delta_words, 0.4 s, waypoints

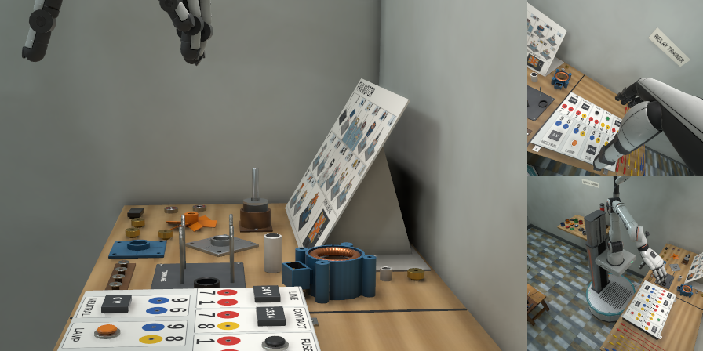R -153 30 868, 0 100 0, 100 0 -4, 136, tips 21 -16 175, 30 149 177, 6 149 178, -18 150 173, -40 147 146. Base. Camera 390, 0 19 98, 100 0 0

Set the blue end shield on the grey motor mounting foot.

R down 103t500500500i500500500r500500500 B500500500
